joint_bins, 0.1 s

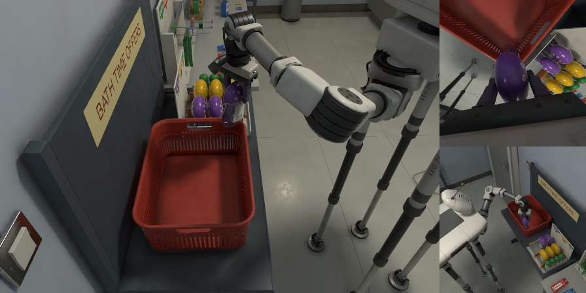R joints -33 109 74 114 65 90 -117, 600 -221 289, -2 -10 -99, 52 -85 8, 59. Torso joints 656. Base. Camera 908 552 839, -22 -70 -68, -95 33 -2

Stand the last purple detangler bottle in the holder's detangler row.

133 127 126 132 131 130 146 125 128 128 128 128
